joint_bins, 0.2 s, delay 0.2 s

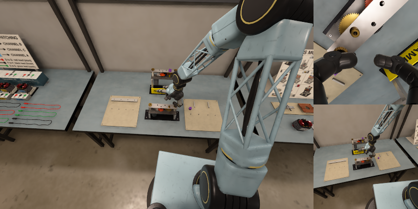R joints -2 32 20 125 -19 17 -13, 581 205 1022, 11 12 -99, 63 76 16, 26, tips 0 -26 158, 30 124 157, 0 23 160, -30 124 158. Torso joints 651. Base. Camera 9 217 1791, 56 10 -82, 17 -98 0

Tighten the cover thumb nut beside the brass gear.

134 126 133 133 124 128 119 53 128 128 128 128 128 128 128 128 128 128 128 128 128 128 128 128
